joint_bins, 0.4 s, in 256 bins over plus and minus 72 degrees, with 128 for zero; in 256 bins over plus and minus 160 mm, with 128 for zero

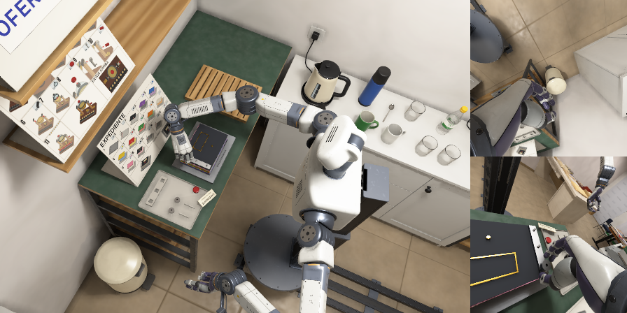R joints 74 22 -84 44 118 -90 -108, 605 -152 91, -1 4 -100, -58 81 4, 32, tips 15 23 124, 24 70 126, 6 70 126, -10 41 66, -21 39 59. L joints 45 95 -70 131 46 -43 -124, 463 403 159, 95 -3 -31, 31 1 95, 10, tips 15 -34 124, 24 -59 125, 7 -60 125, -10 -40 66, -21 -39 59. Torso joints 778. Camera 398 645 1703, -1 -46 -89, -98 -17 10

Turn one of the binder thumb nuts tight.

128 128 128 129 128 128 128 79 128 130 128 128 126 128 128 126 128 128 128 128 128 128 128 128 128 128 128 128 128 128 26 128 128 128 128 128 128 128 128 128 128 128 128 128 128 128 128
